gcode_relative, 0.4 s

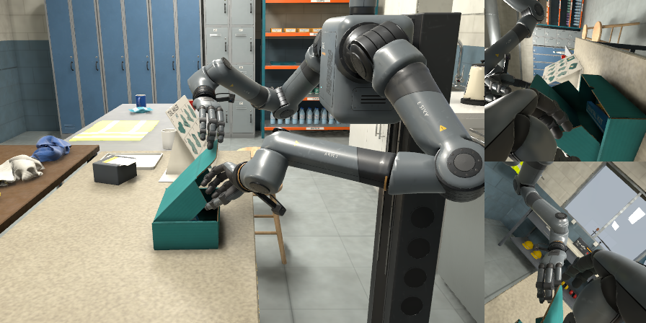R 424 13 1040, 0 43 -90, -24 88 42, 83, tips 17 -3 124, 28 96 125, 6 97 124, -17 97 121. L 415 170 937, 73 -22 -64, 8 97 -24, 35, tips 17 -22 123, 26 -73 125, 6 -73 125, -15 -77 121. Base. Camera 321 1155 1325, 2 -96 -29, -100 -2 0

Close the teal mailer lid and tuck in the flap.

T1 G91 G1 X0.0 Y0.0 Z0.0 A0.0 B0.0 C0.0 S84.4
T2 G91 G1 X51.4 Y20.8 Z29.4 A-1.7 B15.8 C-2.2 S49.1
T2 M100 (thumb) -0.1 5.5 0.0
T2 M100 (index) 0.5 -5.8 0.0
T2 M100 (middle) 0.0 -5.0 0.0
T2 M100 (ring) -0.9 -4.4 0.0
